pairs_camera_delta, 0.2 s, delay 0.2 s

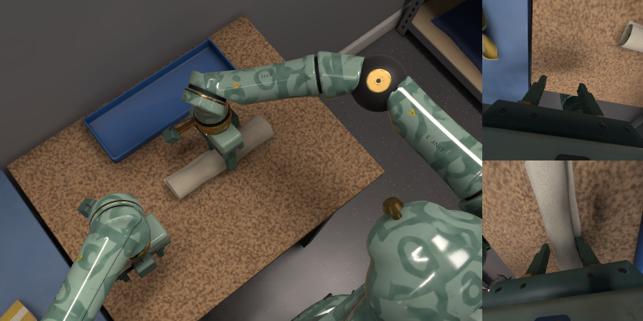R -38 -13 1185, 10 50 86, -60 -66 45, 52. L -172 176 997, -1 40 91, 79 -56 25, 61. Base. Camera 1138, 6 -35 -94

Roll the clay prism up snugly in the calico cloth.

R: position x=+3 y=+6 z=-2 rotation rx=+23.9 ry=-17.4 rz=+7.4 | L: position x=+0 y=+0 z=+0 | base forward=+0 left=+0 turn_left=+0.0
